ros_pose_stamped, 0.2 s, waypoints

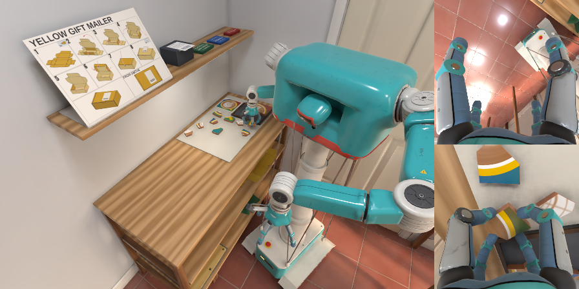R -74 -488 871, -1 0 -100, -64 -77 1, 42, tips 0 -29 123, 28 0 122, 0 27 122, -29 0 122. L 462 139 1042, 0 0 -100, 0 -100 0, 126, tips 0 73 123, 73 0 123, 0 -73 123, -73 0 123. Base. Camera 851 364 1797, -45 -60 -66, -77 63 -5
right_pose: {position: {x: -0.0741, y: -0.4885, z: 0.8705}, orientation: {x: 0.941, y: -0.338, z: -0.002, w: 0.003}}
right_gripper: {position: 0.0422}
right_thumb: {thumb_x: 0.0000, thumb_y: -0.0285, thumb_z: 0.1226}
right_index: {index_x: 0.0283, index_y: 0.0000, index_z: 0.1225}
right_middle: {middle_x: 0.0000, middle_y: 0.0270, middle_z: 0.1225}
right_ring: {ring_x: -0.0288, ring_y: 0.0000, ring_z: 0.1224}
left_pose: {position: {x: 0.4618, y: 0.1394, z: 1.0424}, orientation: {x: -1.000, y: 0.000, z: 0.001, w: 0.000}}
left_gripper: {position: 0.1261}
left_thumb: {thumb_x: 0.0000, thumb_y: 0.0727, thumb_z: 0.1231}
left_index: {index_x: 0.0728, index_y: 0.0000, index_z: 0.1231}
left_middle: {middle_x: 0.0000, middle_y: -0.0728, middle_z: 0.1231}
left_ring: {ring_x: -0.0728, ring_y: 0.0000, ring_z: 0.1231}
base: {forward: 0.0000, left: 0.0000, turn_left: 0.000}

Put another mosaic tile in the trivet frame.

right_pose: {position: {x: -0.1132, y: -0.4993, z: 0.8863}, orientation: {x: 0.998, y: 0.046, z: -0.030, w: 0.005}}
right_gripper: {position: 0.0276}
right_thumb: {thumb_x: 0.0000, thumb_y: -0.0132, thumb_z: 0.1171}
right_index: {index_x: 0.0052, index_y: 0.0000, index_z: 0.1129}
right_middle: {middle_x: 0.0000, middle_y: 0.0051, middle_z: 0.1133}
right_ring: {ring_x: -0.0069, ring_y: 0.0000, ring_z: 0.1132}
left_pose: {position: {x: 0.4616, y: 0.1394, z: 1.0424}, orientation: {x: -1.000, y: 0.000, z: 0.000, w: 0.000}}
base: {forward: 0.0003, left: 0.0000, turn_left: 0.001}
